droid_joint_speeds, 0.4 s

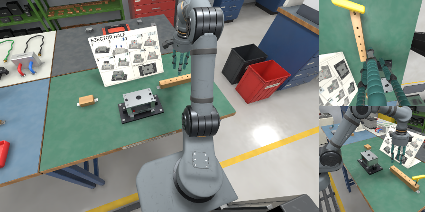R joints 24 -9 31 81 -23 80 16, 598 -168 176, 0 0 -100, -80 -60 0, 50. Torso joints 775. Base. Camera 8 146 748, 54 -18 -82, -31 -95 0

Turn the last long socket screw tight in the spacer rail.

[0.28, 0.10, 0.61, -1.10, -0.23, 0.61, -1.65, 0.60, 0.000, 0.000, 0.000, 0.000]
